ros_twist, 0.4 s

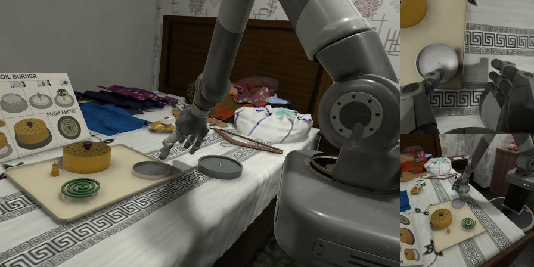R 520 -355 82, 43 -21 -88, -30 -95 9, 101, tips 0 -63 175, 30 61 178, 0 61 178, -30 61 178. Base. Camera 181 500 413, 28 -92 -28, -94 -32 12

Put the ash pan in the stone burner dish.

twist: {linear: {x: 0.040, y: 0.038, z: 0.034}, angular: {x: 0.01, y: -0.01, z: -0.45}}
gripper: {position: 0.134}
thumb: {thumb_x: 0.000, thumb_y: -0.043, thumb_z: 0.001}
index: {index_x: 0.000, index_y: 0.040, index_z: 0.000}
middle: {middle_x: 0.000, middle_y: 0.039, middle_z: 0.000}
ring: {ring_x: 0.000, ring_y: 0.039, ring_z: 0.000}
cmd_vel: {linear: {x: 0.000, y: 0.000}, angular: {z: 0.000}}
